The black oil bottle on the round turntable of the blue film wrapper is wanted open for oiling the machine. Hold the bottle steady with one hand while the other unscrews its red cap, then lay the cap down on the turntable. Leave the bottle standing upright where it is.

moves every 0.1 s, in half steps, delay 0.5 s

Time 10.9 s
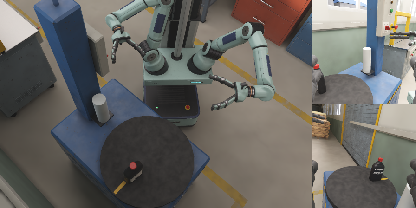C562 R479833503537507407408487462152t500408677i515590678m485590678e531787578 L596820439400507500500493600152t500592677i515409678m485409678e653794524

hold
R500496500 L500496500
R500488500e500488500 L500486500e500488500
R500474500e500472500 L500474500e500472500
R500462500e497460500 L500462500e500460500
R500454500e503458500 L500454500e500456500
R500448500e506458500 L500448500e500456503
R500448500e506460500 L500448500e500456503
R500454500e501458501 L500454500e500458500
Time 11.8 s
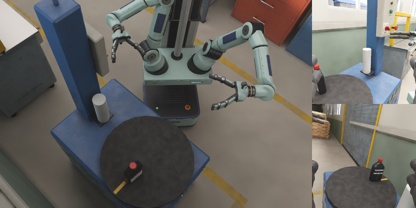C562 R479831503537507407408487462152t500408677i515590678m485590678e531786578 L596818438400507500500493600152t500592677i515409678m485409678e653793524

R500458500e499458501 L500458500e500458500
R500462500e497458500 L500462500e500458500
R500462500e497458500 L500462500e500458500
R500460500e499458499 L500460500e500458500
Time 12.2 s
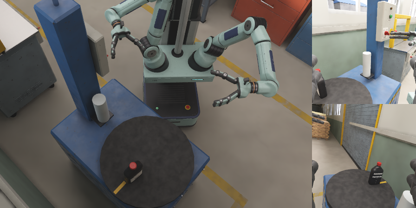C562 R479820503537507407408487462152t500408677i515590678m485590678e532777578 L596808439400507500500493600152t500592677i515409678m485409678e653784524

R500458500e500458500 L500458500e500458500
R500458500e500458500 L500458500e500458500
R500458500e500458500 L500458500e500458500
R500460500e499458501 L500458500e500458500
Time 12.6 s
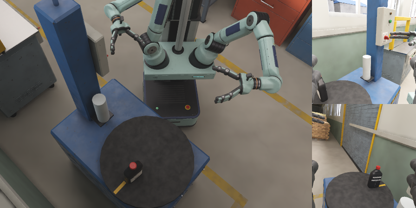C562 R479811503537507407408487462152t500408677i515590678m485590678e532769578 L596799439400507500500493600152t500592677i515409678m485409678e653775524

R500458500e499458501 L500458500e500458500
R499458501e499458499 L500458500e500458500
R500464500e496458499 L500466500e501460499
R500476500e492462500 L500476500e500464497
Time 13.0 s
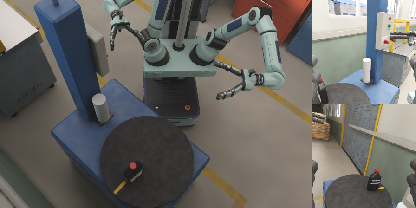C562 R479802503537507407408487462152t500408677i515590678m485590678e532760578 L596790438400507500500493600152t500592677i515409678m485409678e653766524

hold
hold
hold
hold
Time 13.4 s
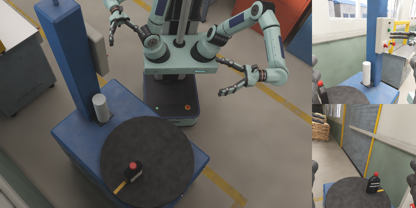C562 R478794503537507407408487462152t500408677i515590678m485590678e532751578 L596781438400507500500493600152t500592677i515409678m485409678e653757524

hold
R503496497503494503500t500501500i500499500m500499500 L496502499t500499500i500502500m500502500
R507492493504486507500t500505500i500495500m500495500 L493508496500498500500t500495500i500505500m500505500
R513486485508474517500t500508500i500492500m500492500 L489518491500496497500t500492500i500508500m500508500
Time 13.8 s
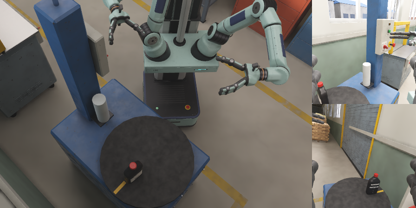C562 R478792503537507407408487462152t500408677i515590678m485590678e531746578 L596779438400507500500493600152t500592677i515409678m485409678e653752524

R520478478511464526500t500510500i500490500m500490500 L485526487501496496500t500490500i500509500m500509500
R529474469512454533500t500510500i500490500m500490500 L479534484501494496500t500490500i500510500m500510500
R533470462511448540500t500509500i500490500m500490500e443492508 L476540478500492497500t500491500i500510500m500510500
R536470457506444544500t500507499i500490499m500490499e438492496 L472544477501492496500t500493500i500511500m500511500
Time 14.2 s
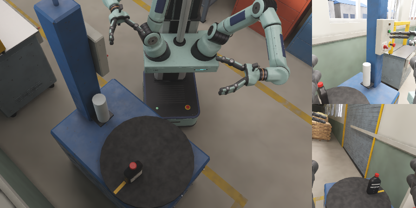C562 R479791503540509409410486459152t500409677i515589678m485589678e530746578 L596780438400507500500493600152t500591677i515411678m485411678e653753523

R540470450502442545500t500506499i500490499m500490499 L469550474501490496500t500494500i500511500m500511500
R545470440499442545500t500506500i500490500m500490500 L466556471500490494500t500494500i500511500m500511500
R546470433497442545500t500507500i500490500m500490500 L465560470500490494500t500494500i500511500m500511500
R552476422494442542500t500508500i500489500m500489500 L458568465502488493500t500493500i500504500m500504500
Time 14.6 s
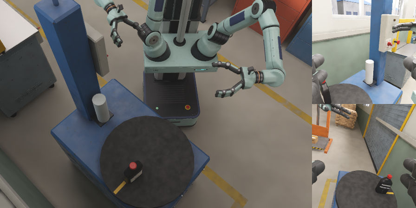C562 R485787498561526425429474434133t500421677i515577679m485577679e523745582 L592786435400509496496493600133t500579677i515423678m485423678e651753522

R555482410492446538500t500508500i500488500m500488500e425492428 L454576461502488493500t500492500i500504500m500504500
R555490402495458530500t500508500i500488500m500488500e433494414 L448582458502488493500t500491500
R555502393500474525500t500508500i500495500m500495500 L447588454502486493500t500496500i500506500m500506500
R552516390504496518500t500509500i500495500m500495500 L444590454502486493500t500503500i500501500m500501500
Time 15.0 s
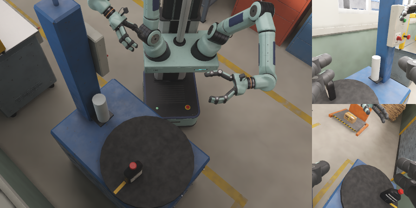C562 R494781487574552456476460412112t500430677i515564678m485564678e509744580 L585797429401512490489493599111t500570677i515436678m485436678e649753519

R548526392508516511500t500509500i500496500m500496500 L445588455502486493500t500501500
R541532402511532506500t500509500 L450580463500488494500t500499500i500501500m500501500
R532534410511540503500t500503500i500497500m500497500 L455570465500488494500t500486500i500510500m500510500e461522460
R528536420511544500500i500499500m500499500 L461564468500490494500t500497500i500499500m500499500
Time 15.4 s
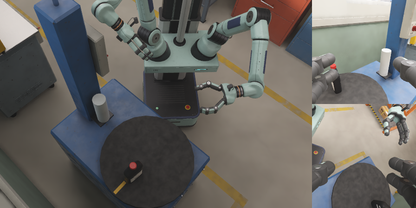C562 R505779468569570482520457412089t500439677i515550678m485550678e492742565 L575814421403517482481492598097t500561677i515441678m485441678e644756511

R521538427513548499500t500502500 L464556471500490494500i500497500m500497500
R517538434513550499500t500509499i500494499m500494499 L466554471500492494500
R515538438511550497500t500502500i500499500m500499500 L466550474501492496500t500502499
R511542439511550497500t500501500i500501500m500501500 L468548475500492497500
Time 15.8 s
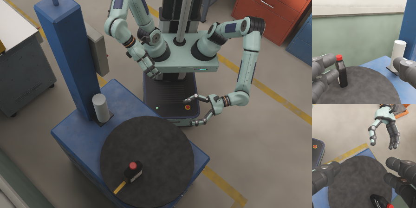C562 R514784446560578481514466407074t500450677i515546678m485546678e480744548 L564832412406521474472493596095t500561677i515443678m485443678e637761500

R508544439510552496500t500498500 L471546476499492496500
R508542442510554496500t500499500e505504473 L472546474500492494500
R506542446510554496500e513502473 L472544477501492496500
R504546443511558495500e516502468 L473542481500494497500
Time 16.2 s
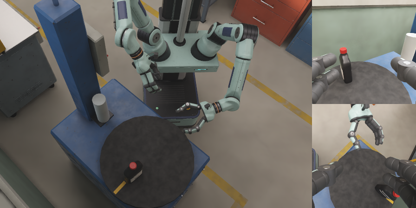C562 R520792428551580468479476405065t500455676i515543678m485543678e473748538 L555846404409525468465493594093t500559677i515443678m485443678e628768491

R501550441511560495500 L475542480500494497500
R499548445510558496500 L475540477500494497500
R495546452507556496500 L475540480500494497500
R491546453507554496500 L473538481500492497500
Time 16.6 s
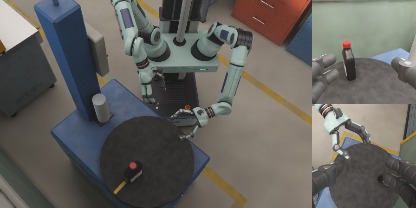C562 R521799417542581460451483414070t500453676i515545678m485545678e471749532 L549855400411527464461494592094t500559676i515443678m485443678e624772487

R489548452509554497500 L475538480501492496500
R488550450507556499500 L475540480501494496500
R487552452504560499500 L475542480499494496500
R484554449504562499500 L472542480499492496500e462528487
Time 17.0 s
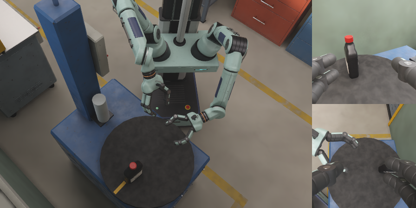C562 R522808405527583452421491440070t500453676i515546678m485545678e474751524 L544864395413529461457495590094t500559676i515443678m485443678e619777482

R478560443504566496500 L469544477500492494500e458530485
R471568439504572496500 L469548474501492496500e459534484
R464574432503576494500 L468552473501490496500e459538484
R459580426500578492500 L465556473500490494500
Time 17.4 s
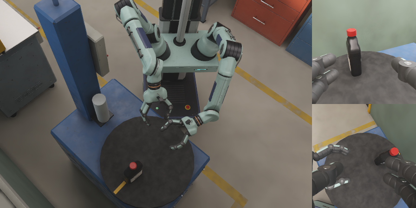C562 R520818394509586449403496475070t500453676i515546678m485546678e478753513 L538872391416532457453496588094t500559676i515443678m485443678e613783478

R449584424499578487500 L464554471500488494500
R444584426499574482500 L464554471500488494500
R446578433499562476500 L468548475500490494500
R447570440499552473500 L473542478501492496500
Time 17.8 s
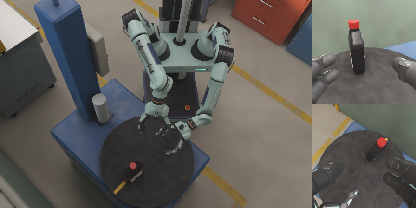C562 R515831382488587453403499524070t500453676i515546678m485546678e488759498 L532883386419534453449497586094t500559676i515443678m485443678e605790474

R451562447500546472500 L476534481501492496500
R455554454500538472500 L479530484501494496500
R461546463500530475500 L482524487500494497500
R472530474500520480500 L487516490
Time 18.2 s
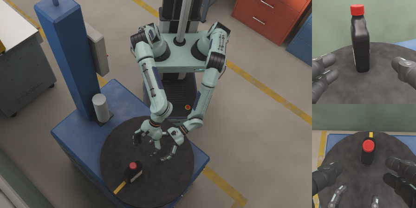C562 R504848366475590464430509571070t500453676i515546678m485546678e498774478 L524894379424538447442499582094t500559676i515443678m485443678e596799471

R485518484502510487500 L492508494
R493506493500504494500 L499504499
hold
hold
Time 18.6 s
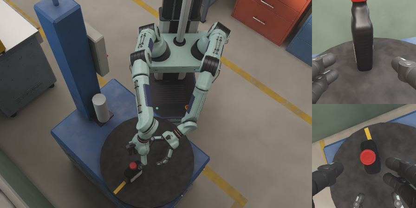C562 R495861356484595472459520589070t500453676i515546678m485546678e498793465 L519902375428540444439500579094t500559676i515443678m485443678e590807470

hold
R499508501t500502500i500498500m500498500 L489512491t500497501i500502500m500502500
R496516501501500499500t500505500i500495500m500495500 L476526481t500494501i500504500m500504500
R494524500 L461542468501498499500t500495500
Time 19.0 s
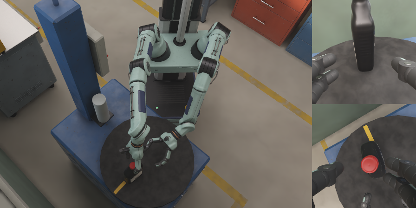C562 R492865353490596474468522592070t500453676i515546678m485546678e497804460 L518904374429540443438500578094t500559676i515443678m485443678e588809470

R496532499503500500500t500505500i500495500m500495500 L448548458i500505500m500505500
R499532501503500500500t500505500i500495500m500495500 L445542455t500496500i500505500m500505500
R500530500504500499500t500505500i500495500m500495500 L447534457t500496500i500505500m500505500
R500526500t500505500i500495500m500495500 L450524460t500495500i500505500m500505500
